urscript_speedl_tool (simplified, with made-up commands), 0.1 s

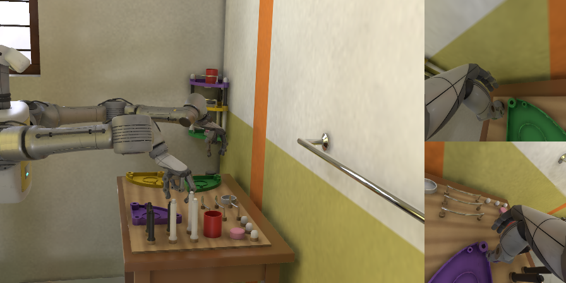R -93 564 1678, 0 100 0, 92 0 -39, 52, tips 13 16 134, 26 84 135, 6 85 135, -11 43 71. L 31 533 2163, -1 100 -1, -74 -2 -67, 49, tips 14 -20 134, 25 -85 135, 6 -86 135, -11 -44 70. Base. Camera 663, 1 22 98, 100 -3 0

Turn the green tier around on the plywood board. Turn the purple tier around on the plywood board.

right: speedl(in_tool([0.001, -0.001, 0.093, -0.01, 0.01, 0.08]), a=5)
right: rq_move(146)
right: set_thumb([0.000, 0.010, 0.000])
right: set_index([0.000, -0.015, 0.000])
right: set_middle([0.000, -0.017, -0.005])
right: set_ring([0.000, 0.000, 0.000])
left: speedl(in_tool([0.011, -0.015, 0.163, 0.02, -0.01, -0.25]), a=5)
left: rq_move(146)
left: set_thumb([0.004, -0.073, -0.006])
left: set_index([0.001, 0.022, -0.001])
left: set_middle([0.000, 0.023, 0.001])
left: set_ring([0.000, 0.000, 0.000])
set_base([0.000, 0.000, 0.00])
